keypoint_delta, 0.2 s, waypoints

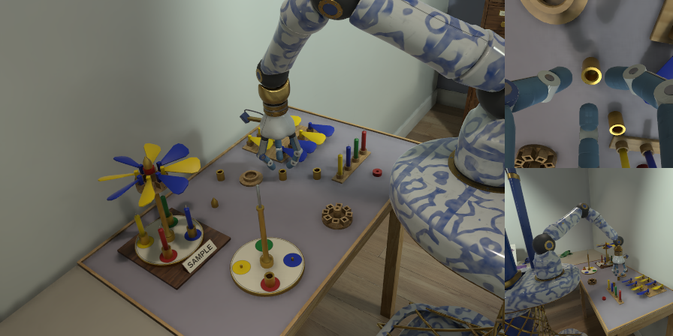R 1 703 983, 0 100 0, 85 0 53, 33, tips 0 -25 146, 21 12 147, -21 12 147. Base. Camera 761, -6 59 81, 99 10 0

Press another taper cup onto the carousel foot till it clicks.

R500499500495501498504501502t500500500i500500500m500500500 B500500500
